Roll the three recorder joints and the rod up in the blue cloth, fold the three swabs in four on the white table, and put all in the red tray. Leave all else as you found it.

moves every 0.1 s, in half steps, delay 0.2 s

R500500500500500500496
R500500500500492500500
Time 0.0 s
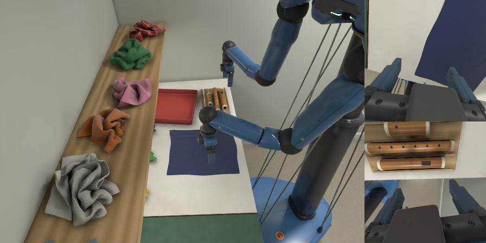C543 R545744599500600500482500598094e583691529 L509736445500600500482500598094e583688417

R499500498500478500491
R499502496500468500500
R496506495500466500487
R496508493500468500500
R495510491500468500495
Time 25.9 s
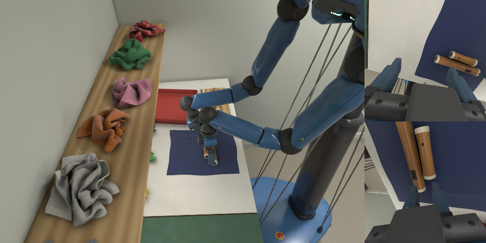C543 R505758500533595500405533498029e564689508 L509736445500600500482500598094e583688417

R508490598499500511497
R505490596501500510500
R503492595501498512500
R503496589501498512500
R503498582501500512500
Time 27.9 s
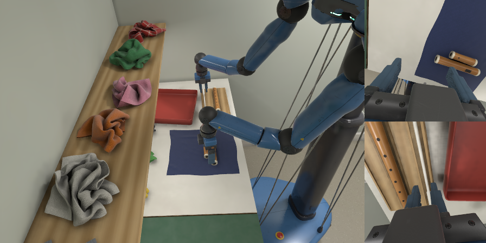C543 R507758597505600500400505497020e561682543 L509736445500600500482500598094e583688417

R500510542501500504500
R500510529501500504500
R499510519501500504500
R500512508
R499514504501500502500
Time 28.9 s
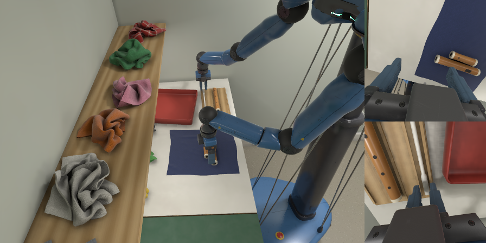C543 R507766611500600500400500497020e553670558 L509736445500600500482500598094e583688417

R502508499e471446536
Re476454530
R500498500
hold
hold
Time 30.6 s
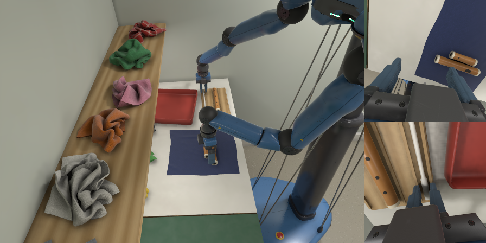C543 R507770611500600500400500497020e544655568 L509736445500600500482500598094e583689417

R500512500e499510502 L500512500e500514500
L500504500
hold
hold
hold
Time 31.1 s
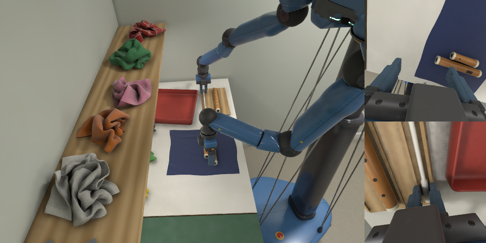C543 R507772611500600500400500497020e544657568 L509738445500600500482500598094e582691417

R500502500500500500495
L500500500
R500502500500500500495
hold
R500502500500500500495
hold
R499502498500500500496
hold
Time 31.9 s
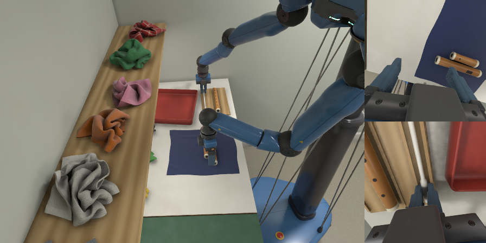C543 R507772611500600500400500496013e544657568 L509738445500600500482500598094e583691417

R502502499500500500496
hold
hold
R500498500 L500496500
R500486500e503490497 L500484500e500484500
R501468498e501468498 L500466500e500466500
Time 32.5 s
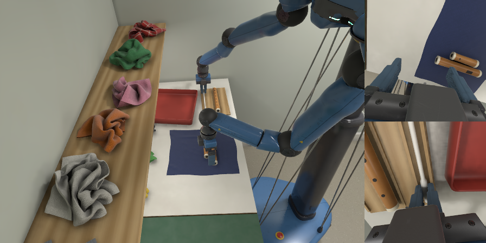C543 R507772611500600500400500496012e544657569 L509739445500600500482500598094e583691417

R501454498e498454501 L500454500e500456500
R501450498e499454502 L502452499e500456500
R502454499e500458500 L502456499e500458500
R502466499e505470496 L500468500e502462499
R502484499e505488496 L500484500e500480500
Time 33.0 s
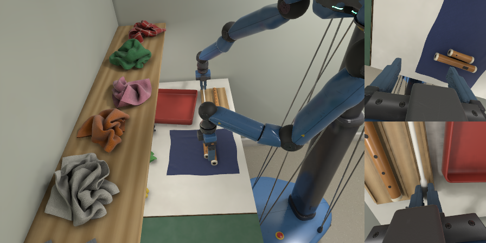C543 R507763611500600500400500496012e544648569 L509729445500600500482500598094e582682417

R500496500
hold
hold
hold
hold
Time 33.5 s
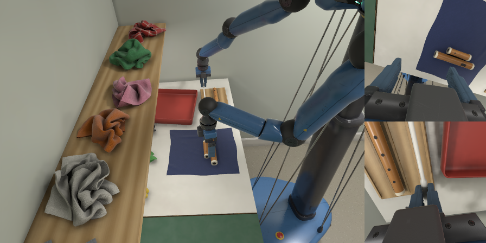C543 R507759611500600500400500497012e544644568 L509725445500600500482500598094e583677417

hold
R499500498
R497502497
R495502497
R494502495
R494502493
R491502492e514534477
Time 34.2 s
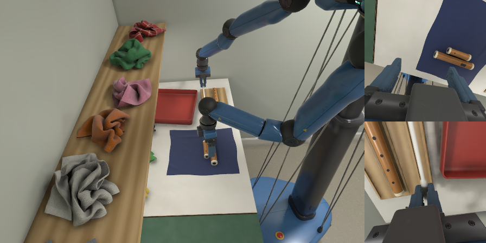C543 R507759611500600500400500496012e545645567 L509725445500600500482500598094e583677417

R491502490e518544470
R494502487
R494498485
R494496481
R498494478
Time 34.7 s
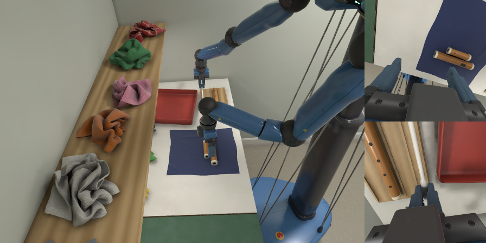C543 R504760609500600500400500497012e548654561 L509725445500600500482500598094e583677417

R499490475
R502488470
R505484467
R508482464
R512478463
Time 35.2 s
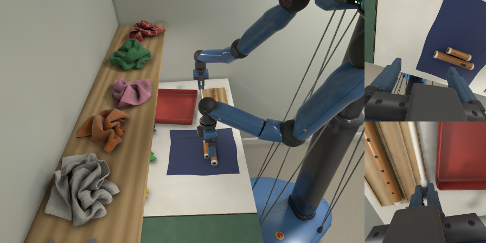C543 R504758602500600500400500496012e554665550 L509725445500600500482500598094e582677417

R515476460
R517472459
R521470458
R523468458
R525468457
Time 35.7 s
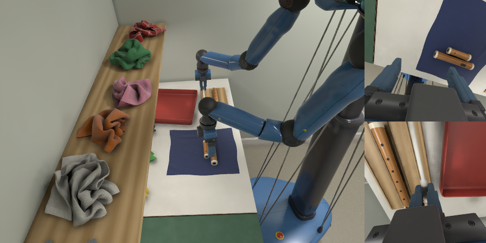C543 R507752591500600500400500497012e564674538 L509725445500600500482500598094e582677417

R525468457
R525470459
R527470463498502501500
R526472467
R523474470499500498500
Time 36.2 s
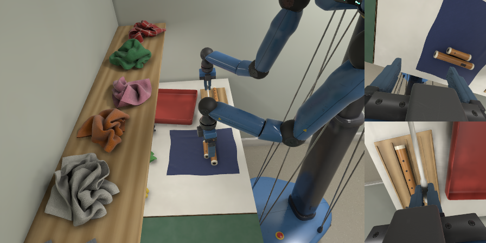C543 R514743580500600501400500497012e574680527 L509725445500600500482500598094e582677417

R519478473
R517482478
R514486483
R509488489
R505494494
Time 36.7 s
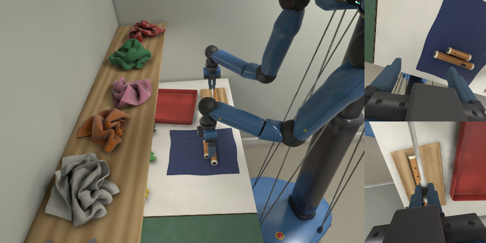C543 R520736572500600500400500497012e581682521 L509725445500600500482500598094e582677417

hold
hold
R501498489
R500498473
R502498449
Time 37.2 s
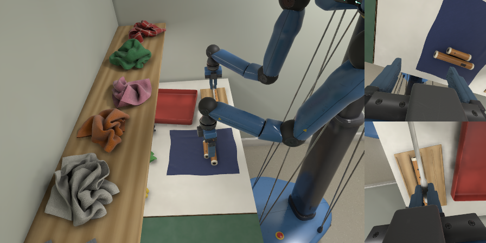C543 R521734570500600500400500497012e583682520 L509725445500600500482500598094e583677417

R502498430
R502496416
R503496403498502501500
R502496395
R504496393
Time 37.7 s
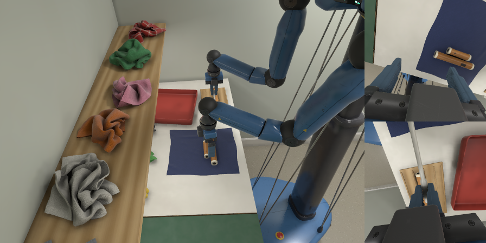C543 R521734552500600501400500497012e589683514 L509725445500600500482500598094e582677417

R502498395
R502498399
R503496410
R503498424
R501498446
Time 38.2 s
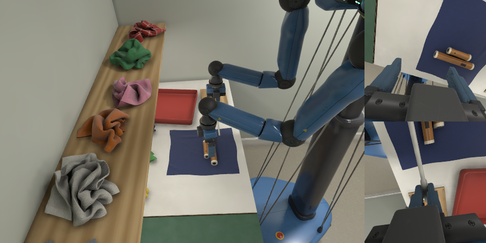C543 R522733524500600500400500498012e599683510 L509725445500600500482500598094e582677417

R500498465
R499500484
R499500496500500500500
hold
hold
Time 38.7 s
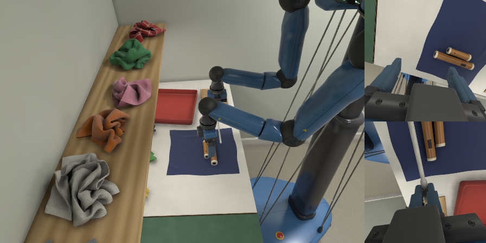C543 R522733513500600500400500498012e601683511 L509725445500600500482500598094e582677417

R500500500
R500506500e502506499 L500508500e500506500
R500518500e502520499 L500520500e500520500
R502532499e502534499 L500532500e500534500
R500542500e502540499 L500542500e500540500
R500552500e502540499 L500550500e502542499
R500548500e500540500 L500546500e502542499
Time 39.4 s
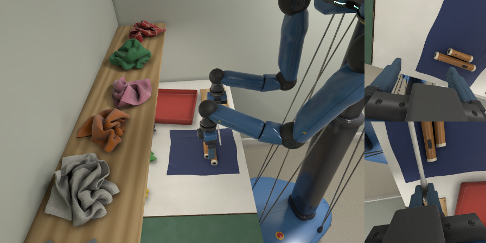C543 R522738513500600500400500498012e601689511 L509730445500600500482500598094e583684417

R500542500e500540500 L500542500e500540500
R500536500e500540500 L500538500e500540500
R500540500e500540500 L502540499e500540500
R500538500e500540500 L502536499e500540500
R500538500e500540500 L500538500e500540500
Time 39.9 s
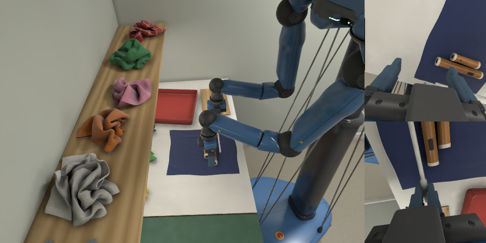C543 R522750513500600500400500498012e601698511 L509742445500600500482500598094e583693417

R502538499e502540499 L500538500e500540500
R502538499e502540499 L500538500e500540500
R500540500e500540500 L500540500e500540500
R500538500e500540500 L500538500e500540500
R500532500e500540500 L500532500e500540500
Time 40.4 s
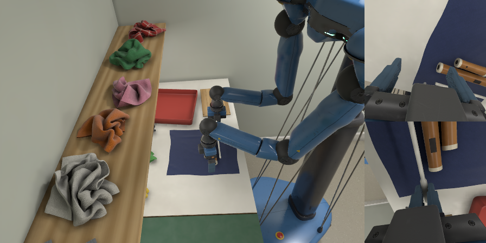C543 R522761513500600500400500498012e602709511 L509753445500600500482500598094e583704417

R500520500e500536500 L500522500e498534501
R500508500
hold
hold
hold
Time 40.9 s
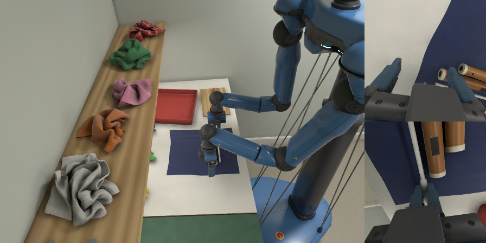C543 R522768513500600500400500498012e601719511 L509760445500600500482500598094e582713417

hold
R500504500
R499510498
R499514498
R499516498
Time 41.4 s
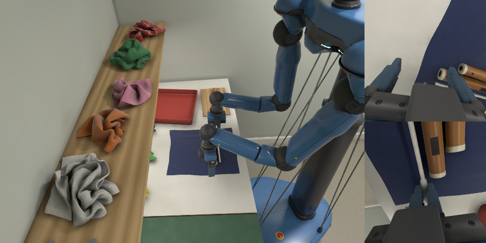C543 R522769513500600500400500498012e601718511 L509760445500600500482500598094e582713417

R499516498
R498514499
R498510499
R496506499
R494504500
